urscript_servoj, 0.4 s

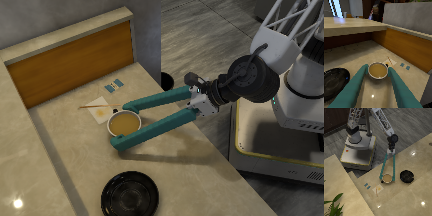R joints -57 22 113 -76 42 -65, 760 590 864, 77 0 -64, 0 -100 0, 102. Torso joints 187. Camera 557 1057 1570, 12 -61 -78, -98 -19 0
servoj([-0.9948, 0.3755, 1.9655, -1.3210, 0.7332, -1.1278])
rq_move(118)
set_torso([0.187])

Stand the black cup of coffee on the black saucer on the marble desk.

servoj([-1.0009, 0.3612, 1.9388, -1.2754, 0.7480, -1.1833])
rq_move(141)
